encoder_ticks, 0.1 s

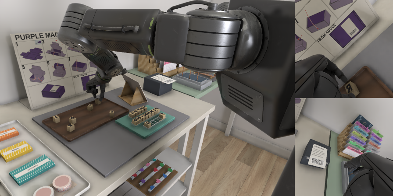R joints 106 43 -106 111 63 -69 75, 552 -135 1050, 0 0 -100, 100 0 0, 81, tips 13 -10 103, 18 89 104, 3 90 105, -11 90 102, -24 88 86. L joints 88 41 -122 80 48 -50 95, 622 303 845, 0 0 -100, -88 -48 0, 14, tips 12 -21 104, 13 -58 106, 6 -37 62, -8 -34 55, -18 -33 50. Torso joints 749. Base. Camera -247 459 1275, 82 -37 -43, -37 -92 9
3254,2535,842,3309,2765,1268,2907,81,13,-10,103,18,89,104,3,90,105,-11,90,102,-24,88,86,3045,2515,655,2953,2600,1483,3128,14,12,-21,104,13,-58,106,6,-37,62,-8,-34,55,-18,-33,50,749,0,0,2048

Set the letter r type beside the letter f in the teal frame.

3254,2535,842,3309,2765,1268,2907,81,13,-10,103,18,89,104,3,90,105,-11,90,102,-24,88,86,3029,2508,656,2939,2590,1493,3134,14,13,-20,104,13,-58,106,6,-36,61,-8,-34,55,-17,-33,50,749,0,0,2048
